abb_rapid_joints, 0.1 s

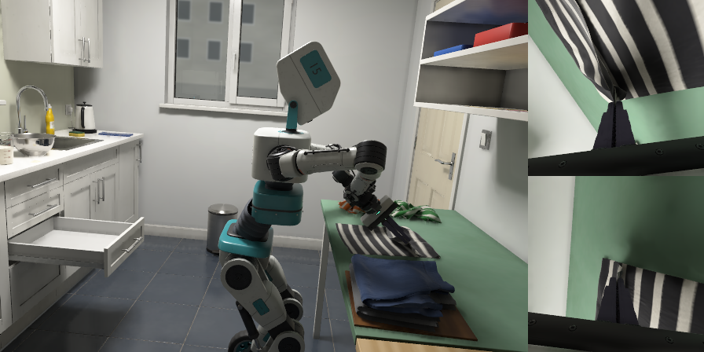R joints 109 35 -130 130 -151 70 25, 514 -147 856, 77 3 -64, -64 -2 -77, 2. L joints 80 42 -100 133 24 -89 -15, 494 141 855, 77 2 -64, -60 37 -71, 3. Torso joints 284. Base. Camera 61 -1625 1353, -5 98 -20, 100 7 7
T_ROB_R: MoveAbsJ [108.9,35.4,-129.8,130.3,-151.2,70.0,25.1], vmax, fine, tool0;
T_ROB_R: g_MoveTo 1.9;
T_ROB_L: MoveAbsJ [80.1,41.7,-99.7,132.6,23.6,-89.0,-14.6], vmax, fine, tool0;
T_ROB_L: g_MoveTo 2.5;
Set_torso [283.8];
Set_base [0.0,0.0,0.0];

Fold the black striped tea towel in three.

T_ROB_R: MoveAbsJ [105.9,35.1,-131.0,131.9,-155.1,72.6,27.8], vmax, fine, tool0;
T_ROB_R: g_MoveTo 0.0;
T_ROB_L: MoveAbsJ [77.1,41.6,-101.2,133.9,19.7,-90.0,-11.1], vmax, fine, tool0;
T_ROB_L: g_MoveTo 0.0;
Set_torso [286.0];
Set_base [-0.1,0.0,0.0];
